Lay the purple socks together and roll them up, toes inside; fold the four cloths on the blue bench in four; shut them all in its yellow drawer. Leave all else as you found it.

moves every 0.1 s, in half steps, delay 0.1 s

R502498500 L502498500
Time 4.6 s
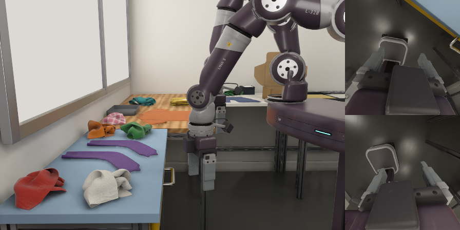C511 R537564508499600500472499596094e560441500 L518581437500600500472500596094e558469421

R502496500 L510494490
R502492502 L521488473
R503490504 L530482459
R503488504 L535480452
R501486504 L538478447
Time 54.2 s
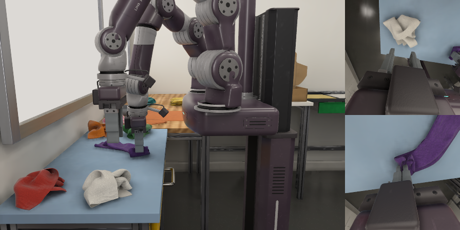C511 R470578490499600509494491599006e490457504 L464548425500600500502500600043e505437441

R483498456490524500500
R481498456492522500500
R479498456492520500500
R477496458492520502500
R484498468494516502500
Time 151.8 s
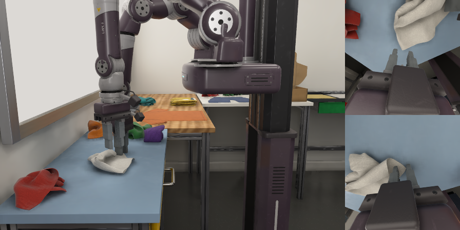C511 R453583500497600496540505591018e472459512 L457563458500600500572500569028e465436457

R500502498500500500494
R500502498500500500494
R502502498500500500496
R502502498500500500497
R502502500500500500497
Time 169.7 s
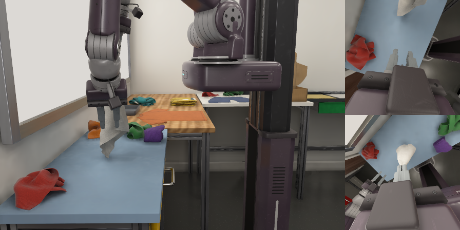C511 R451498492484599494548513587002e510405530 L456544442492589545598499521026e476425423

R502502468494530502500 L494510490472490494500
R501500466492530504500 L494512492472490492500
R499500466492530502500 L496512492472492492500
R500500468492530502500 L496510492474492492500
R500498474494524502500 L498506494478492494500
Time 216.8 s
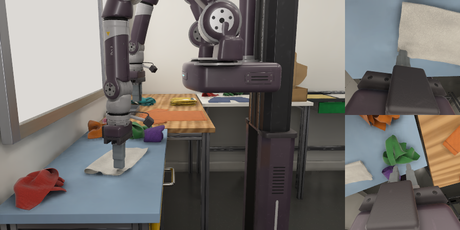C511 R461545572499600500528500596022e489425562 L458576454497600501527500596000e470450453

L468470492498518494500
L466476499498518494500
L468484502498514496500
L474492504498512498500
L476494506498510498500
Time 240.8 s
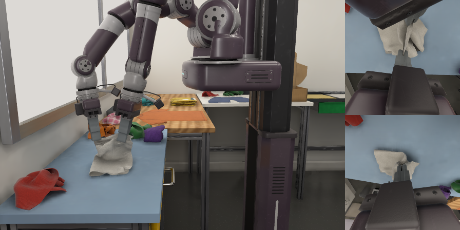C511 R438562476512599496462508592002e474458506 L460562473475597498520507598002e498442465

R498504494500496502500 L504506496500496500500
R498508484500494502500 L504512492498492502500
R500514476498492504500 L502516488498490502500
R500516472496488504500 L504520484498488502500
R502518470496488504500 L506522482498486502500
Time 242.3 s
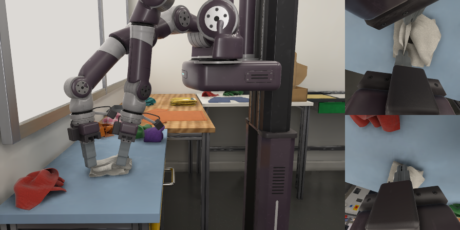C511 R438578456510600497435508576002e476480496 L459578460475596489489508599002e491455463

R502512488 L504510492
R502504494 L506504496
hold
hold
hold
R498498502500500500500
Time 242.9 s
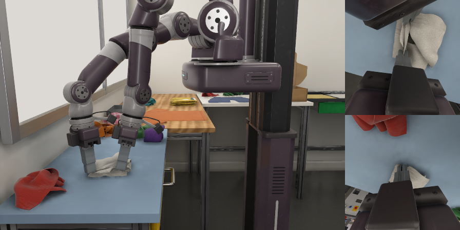C511 R439580453509600497435509575002e476484494 L459580458475596489489508599002e490457461

L504500504
hold
R500500502
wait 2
R500498502
R502498502500500500500 L502498502
hold
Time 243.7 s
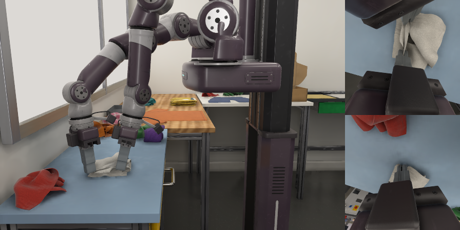C511 R439580453510599497435509575002e476485494 L459580458475596489489508599002e490457461

hold
hold
R502498502 L502498502
hold
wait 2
R502498502500500500520 L502498502500500500520
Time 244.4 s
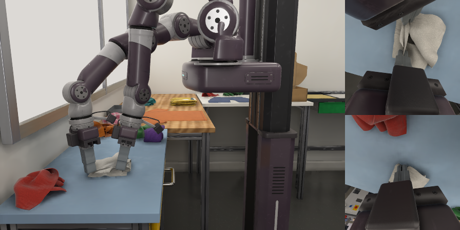C511 R439580453510599497435509575002e476485494 L459580458475596489489508599002e490457461

hold
hold
hold
hold
hold
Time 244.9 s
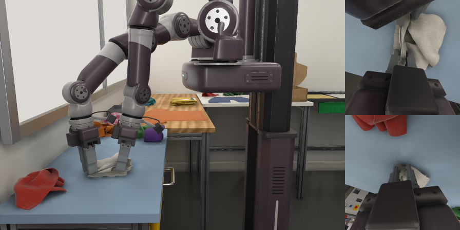C511 R439580453510599497435509575022e476485494 L459580458475596489489508599022e490457461

R500496502 L502496500
R498486500 L506490498
R496472500500502502500e494468496 L510482494500502500500
R496460506500504504500e494450498 L512472492500506498500e506490494
R496452512502506504500 L514464492502510498500
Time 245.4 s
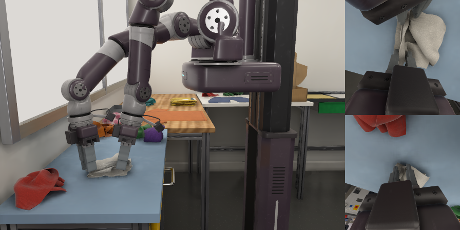C511 R438576453509600497435508576022e475478493 L461578457475596490490508599022e491454460

R496452518504508504500 L516460492504512498500
R494454518504508506500 L516464492504512498500
R494462514 L512472494502508498500
R498474512502502502500 L508482498500506498500
L504490500
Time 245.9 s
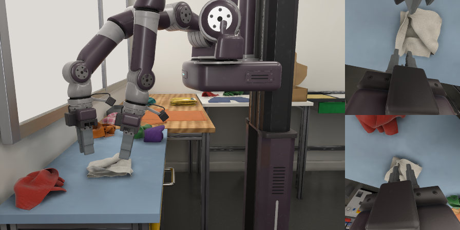C511 R436565456505600499439504580022e475467495 L464569455476597495499506600022e496446456

hold
R502498502
hold
hold
hold
R502498504
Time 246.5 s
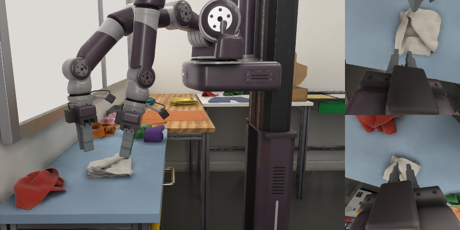C511 R436564457505600499440503580022e475466495 L464568455476597494500506600022e496445456

L502498504
hold
hold
R502496506
R504488524500504502500 L502496502502502500500
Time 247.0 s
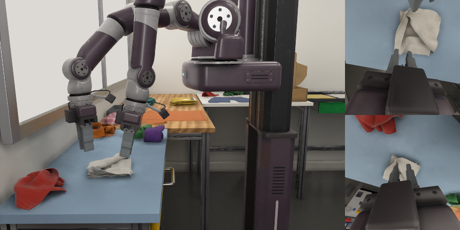C511 R436564457505600499440503580022e475466495 L464568455476597494500506600022e496445456

R507478546498506504500 L502492504502504498500
R509466568498508504500 L502490506502504498500
R511460582500508504500 L502490508500506498500
R513458588500510504500 L502490508500508498500
R513458588500510504500 L502490508502508496500
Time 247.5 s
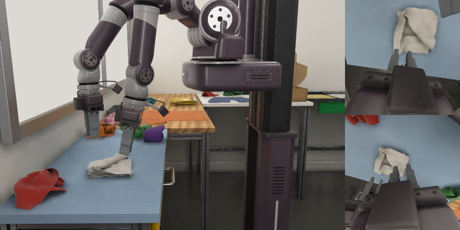C511 R438556475500600498446502584022e476448505 L464566456478598497506505600022e496443456

R513460588502510504500 L500488508502508496500
R513462590502510504500 L502490506502506496500
R517466590500508504500 L504490506502506496500
R521472592498506506500 L502490508502508498500
R523478592498506506500 L502490508502508498500
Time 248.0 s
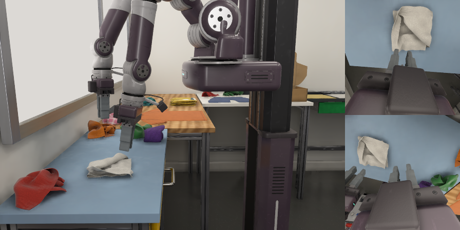C511 R442547499495600496453501588022e480432519 L464564458481598500513502599022e495441456

R525482592500506504500 L502490506500506496500
R525482592500506504500 L502490506500506496500
R523482592498506504500 L502490506502506498500
R525482592498506506500 L502490506502508498500
R527484588500506506500 L502488506502508496500
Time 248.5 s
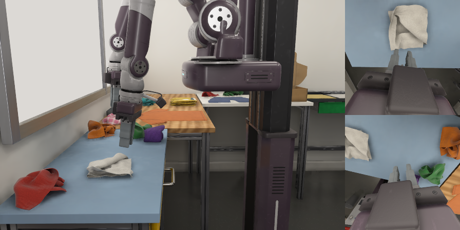C511 R448542524489599494458501591022e485423535 L464561459484599502519501598022e494438456

R521486570500504504500 L502492506502506496500
R513490550500502502500 L502496504
R506496526
hold
R502498502
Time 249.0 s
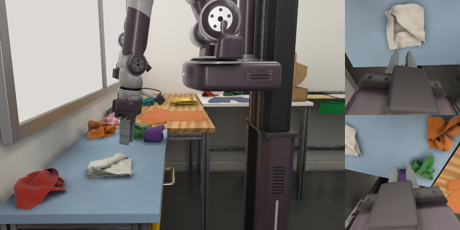C511 R451540535487599494459500591022e488421542 L464560460486599504522499598022e492437456

hold
hold
hold
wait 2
Re502500500 Le490496500
hold
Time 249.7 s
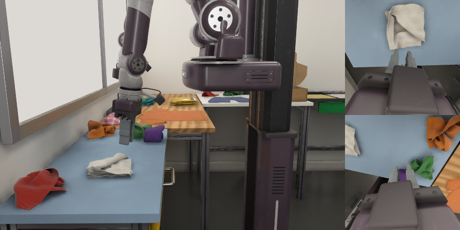C511 R451540536487599494459500591022e489421542 L464560460486599504522499598022e492437456

L502498500
hold
hold
Le492498500
Le490498500
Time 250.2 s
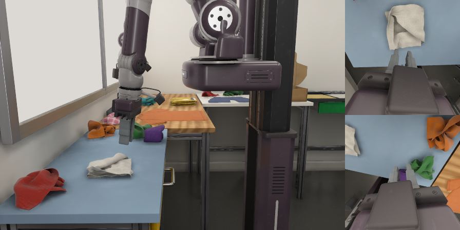C511 R451540536487599494459500591022e489421542 L464560460486599504522500598022e491436456

Le500502498
Le504502498
Le504502498
L502498500500500502500e502502498
L500498500e476494502
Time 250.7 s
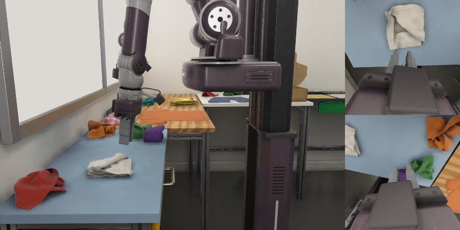C511 R451540536487599494459500591022e489421542 L464560460486599504522499598022e492437456

Le468492502
Le496500500
L496500502500498500500
L488504506500490496500
L480506510500482494500
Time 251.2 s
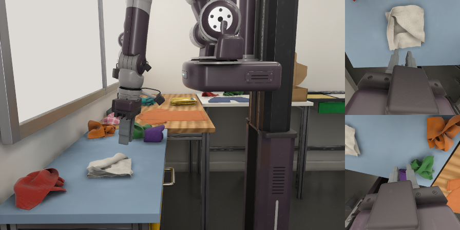C511 R451540536487599494459500591022e489421542 L463560460486599503520500598022e488437457

L472508514500476492500
L464510519498472492500
L464512519498470492500
Re502500500 L464512519500470494500e464516517
Re500500500 L464510519500472494500e486522512
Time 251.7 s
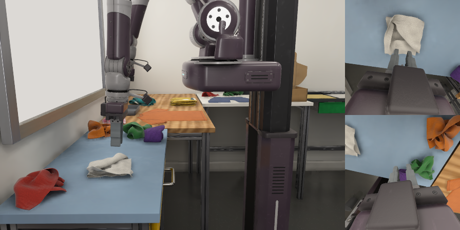C511 R450540536487599494459500591022e489421542 L455564465494600500496500600022e471438463

L462512521500468492500e490524510
L464514531504462490500e486526512
Re498502500 L463520541508458492500e484532516
L467522533506462498500
L470518518502468502500
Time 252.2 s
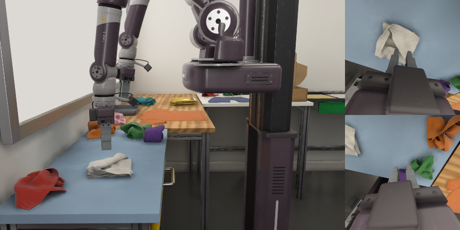C511 R451540536487599494459500591022e489421542 L446568470499600499468500595022e468446466

L474518514500470502500
L478524514500472500500
L484536512500478500500
L488542508500486502500
L496538502
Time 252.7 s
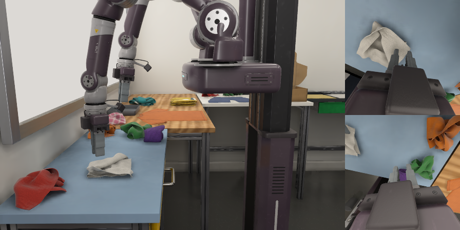C511 R451540536487599494459500591022e489421542 L440576474499600499446501584022e464455469

L500526500
hold
hold
hold
L502500500
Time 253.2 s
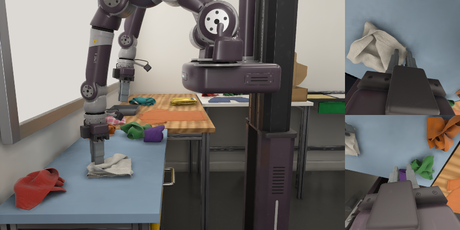C511 R451540536487599494459500591022e489421542 L439581474498600499445500583022e463458469

hold
L502500500
L502502500
hold
L502502498
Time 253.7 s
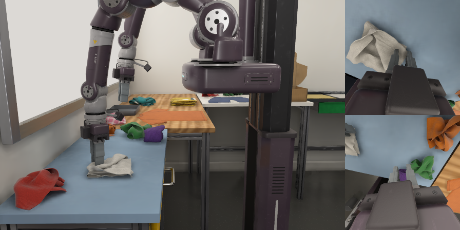C511 R451540536487599494459500591022e489421542 L439582474498600499445500583022e463459469

hold
hold
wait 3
L502502500500500500494
hold
L502500500500500500494
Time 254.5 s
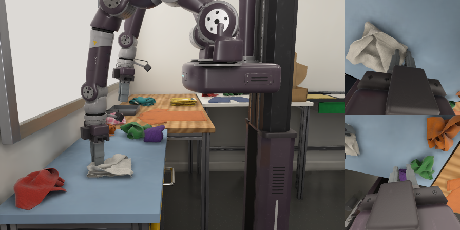C511 R451540536487599494459500591022e489421542 L439582474499600499445500583016e463459469

hold
L500502500500500500496
hold
L502502500502500500497
hold
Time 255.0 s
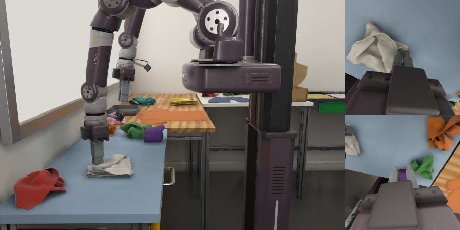C511 R451540536487599494459500591022e489421542 L439582474499600499445500583005e463459469

L502502500500500500497
hold
hold
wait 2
L502500498500498500504
hold
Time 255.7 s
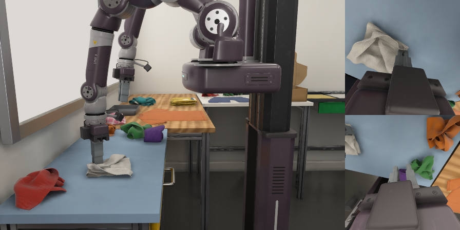C511 R451540536487599494459500591022e489421542 L439582474499600499445500583004e463459469

L502502500500500500500
hold
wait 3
L504494498
L504490496
L506486494
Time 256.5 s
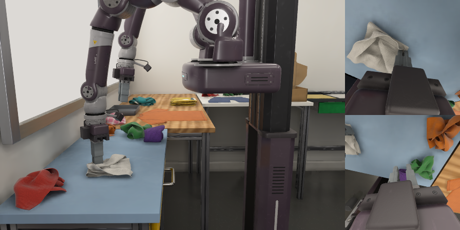C511 R451540536487599494459500591022e489421542 L439581474499600499444500583004e464458468

L506482494
L506478494
L506478494
L504482496
L504488496
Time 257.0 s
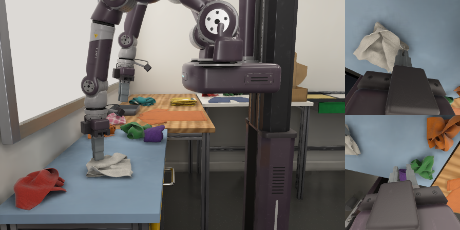C511 R451540536487599494459500591022e489421542 L440576472498600499444500583004e465453467

L502492498
hold
hold
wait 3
L502500498
hold
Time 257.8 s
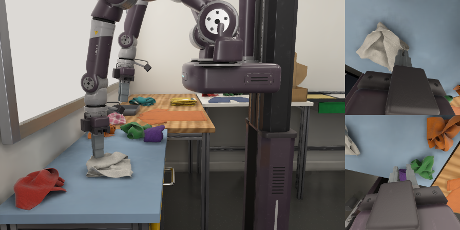C511 R451540536487599494459500591022e489421542 L441575472499600499444500583004e465452467

hold
hold
L500504502
L498510506
L496516510500498502500
L496520512
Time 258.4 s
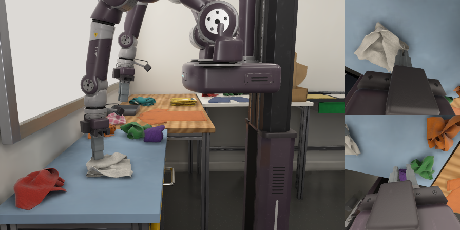C511 R451540536487599494459500591022e489421542 L440577473499600499444500583004e465454467

L496516510
L496508506
L498502502
hold
hold
hold
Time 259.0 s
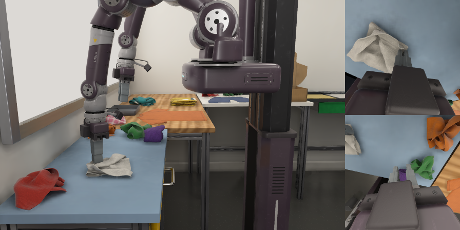C511 R451540536487599494459500591022e489421542 L439580475498600499444500583004e464458469

L502500500500500500517
hold
hold
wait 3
L502496500
L502490500
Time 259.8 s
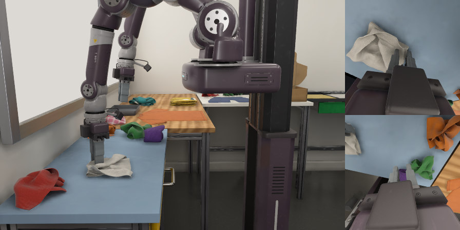C511 R451540536487599494459500591022e489421542 L439580475498600499444500583021e464458469

L504484498
L508482494500490500500
L512482490500478498500
L514484488500472498500
L514486488500472500500
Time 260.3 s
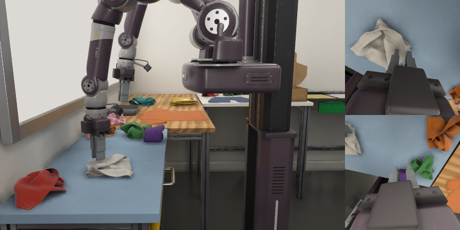C511 R451540536487599494459500591022e489421542 L441576473499600499433500574021e465453468

L512488492500478500500
L508490496500486500500
L506494498500492500500
L504498498
hold
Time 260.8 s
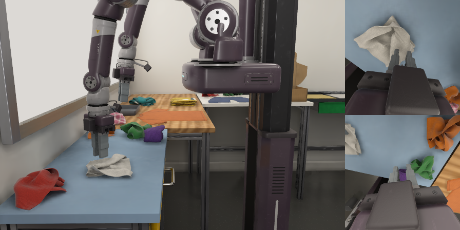C511 R451540536487599494459500591022e489421542 L443574471499600499424500565021e466451467

hold
L500506500
L500516500
L500522500
L500524502
L500520502
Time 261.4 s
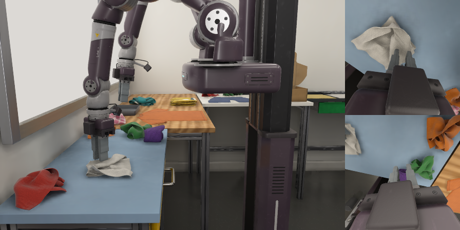C511 R451540536487599494459500591022e489421542 L442578471499600499424500565021e465455467

L502516500
hold
hold
hold
hold
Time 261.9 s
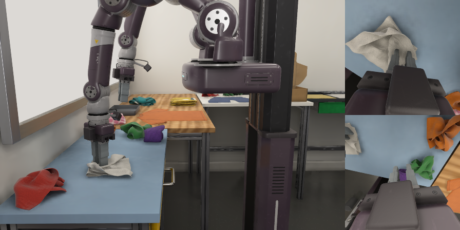C511 R451540536487599494459500591022e489421542 L442581472499600499424500565021e464458467

hold
L502500500
hold
L502502500
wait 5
L502502500500502500494
hold
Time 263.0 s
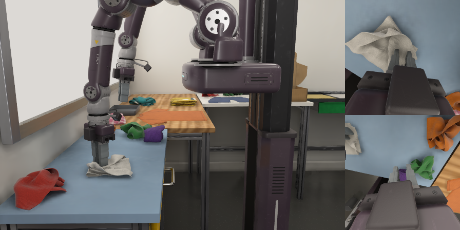C511 R451540536487599494459500591022e489421542 L442582472499600499425500566015e464458467

L502500500500500500494
hold
L502502500500500500497
hold
L502502498500500500497
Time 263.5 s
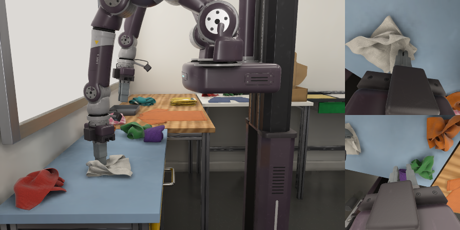C511 R451540536487599494459500591022e489421542 L442582472499600499425500566002e464458467

hold
L502500500
L502502500500500500504
hold
hold
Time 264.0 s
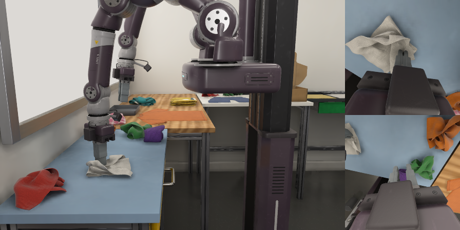C511 R451540536487599494459500591022e489421542 L442582472499600499425500566002e464458467

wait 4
L504492498
L506486496
L508478492500498500500
L508474492
L508476494
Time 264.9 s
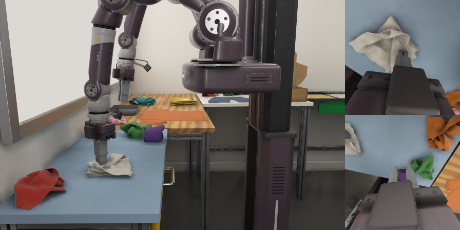C511 R450540536487599494459500591022e489421542 L443578471499600499425500566002e465454466

L506482496
L504492498500498500500
hold
hold
hold
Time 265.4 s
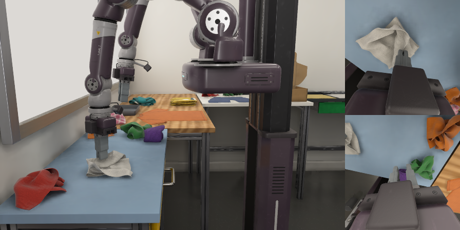C511 R451540536487599494459500591022e489421542 L444576470499600499424500565002e466452466

L506490494
L512484488
L520478484500502500500
L522476480
L526482476
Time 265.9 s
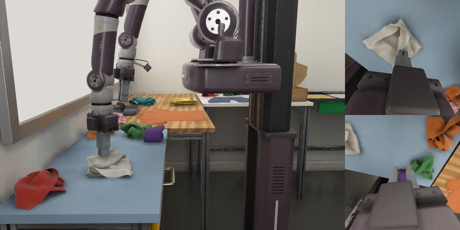C511 R451540536487599494459500591022e489421542 L447572467498600499425499566002e468448463

L528492474500500500500
L528502476500504502500
L524510478502506504500
L526518478502508506500
L524522480502510508500
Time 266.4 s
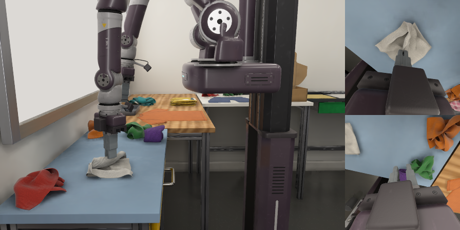C511 R451540536487599494459500591022e489421542 L453573461496600500427497568002e469447459

L522526482504510506500
L518526484504508506500
L514522490504504504500
L508512494502502504500
L506506496
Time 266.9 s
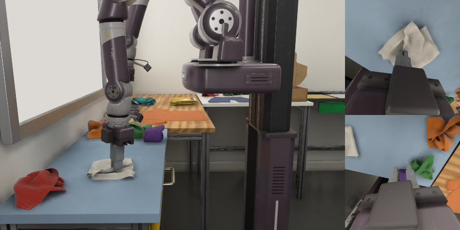C511 R450540535487599494459500591022e489421542 L458580456491600504432491573002e468453454

hold
L502498500500502500500
hold
hold
L502498500500500500524
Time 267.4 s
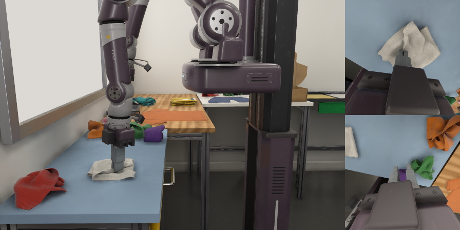C511 R451540536487599494459500591022e489421542 L458580456491600504433491573002e468453453

hold
hold
hold
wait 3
L506490496
L512480490498500498500
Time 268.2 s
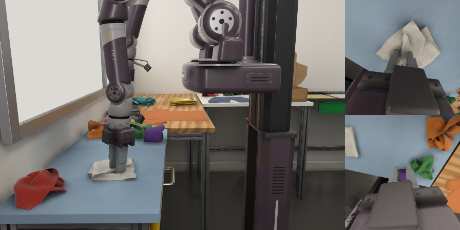C511 R451540536487599494459500591022e489421542 L458579456491600504433491573026e468453453

L520470482494510496500
L526466480490520494500e528470498
L526468482490526496500
L522470488492528496500
L516474492494528498500
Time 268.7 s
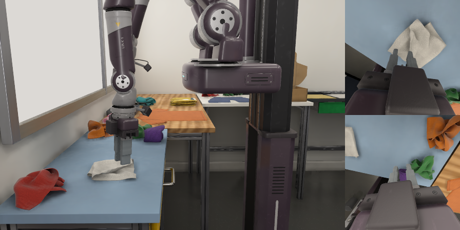C511 R451540536487599494459500591022e489421542 L464571451495600498447498584026e473444452

L512476496496528502500
L512476498498530504500
L514476498498530504500
L512476498498528502500
L512478498498528502500
